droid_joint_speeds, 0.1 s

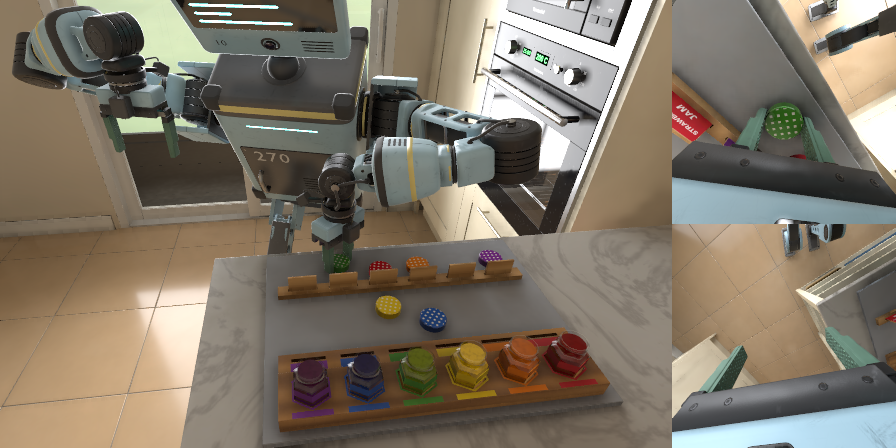R joints 156 53 -89 123 -55 102 -106, 360 -223 255, 0 0 -100, 0 100 0, 110. L joints 132 46 -107 135 90 -78 146, 361 172 25, 1 0 -100, -85 53 -1, 48. Torso joints 367. Base. Camera 1033 298 608, -80 -16 -58, -19 98 0

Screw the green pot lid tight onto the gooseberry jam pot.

[0.00, 0.00, 0.00, 0.00, 0.00, 0.00, 0.00, 0.00, 0.03, 0.02, 0.03, -0.04, 0.06, -0.03, -0.06, 0.66, 0.000, 0.000, 0.000, 0.00]
